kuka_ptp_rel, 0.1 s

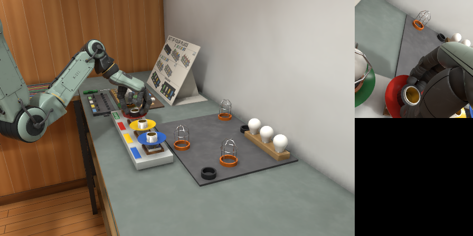R joints -54 6 114 -31 -97 50, 435 328 88, 0 1 -100, 100 -10 0, 36, tips 19 28 148, 31 84 150, 8 84 150, -13 52 67. Torso joints 668. Base. Camera 419 -762 512, 15 91 -39, 98 -17 -3

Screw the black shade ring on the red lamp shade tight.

PTP_REL {A1 -0.83, A2 1.69, A3 -2.23, A4 -2.21, A5 -3.59, A6 6.16}
GRIP(35.5)
SET_thumb({thumb_x -1.0, thumb_y -4.1, thumb_z 0.0})
SET_index({index_x 0.1, index_y 3.0, index_z 0.0})
SET_middle({middle_x 0.0, middle_y 2.0, middle_z 0.0})
